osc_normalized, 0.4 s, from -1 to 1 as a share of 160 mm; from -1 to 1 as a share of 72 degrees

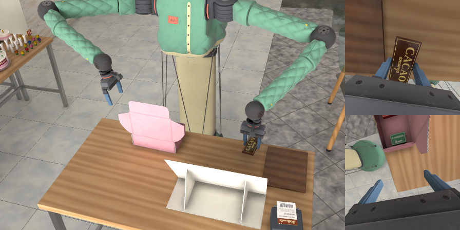R 603 -234 247, 1 17 -99, 100 -3 0, 110. L 642 501 105, 1 0 -100, -15 -99 0, 56. Base. Camera 2029 634 1346, -74 -29 -61, -32 95 -6

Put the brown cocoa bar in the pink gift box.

[0.001, -0.002, -0.001, 0.000, 0.000, 0.000, -1.00, -0.098, -0.662, 0.077, 0.000, 0.003, 0.026, 0.04, 0.000, 0.000, 0.000]
